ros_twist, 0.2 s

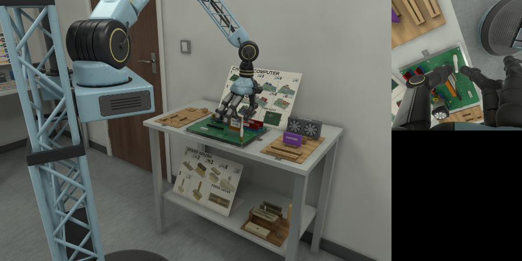R 629 122 133, -7 0 -100, -100 -4 7, 14, tips 0 -20 175, 30 105 172, 0 17 178, -30 105 171. Base. Camera -48 -911 570, 37 85 -38, 91 -41 -2

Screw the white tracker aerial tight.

twist: {linear: {x: 0.000, y: -0.003, z: 0.000}, angular: {x: 0.00, y: 0.00, z: 0.37}}
gripper: {position: 0.015}
thumb: {thumb_x: 0.000, thumb_y: 0.000, thumb_z: 0.000}
index: {index_x: 0.000, index_y: 0.027, index_z: -0.020}
middle: {middle_x: 0.000, middle_y: 0.000, middle_z: 0.000}
ring: {ring_x: 0.000, ring_y: 0.037, ring_z: -0.030}
cmd_vel: {linear: {x: 0.000, y: 0.000}, angular: {z: 0.00}}
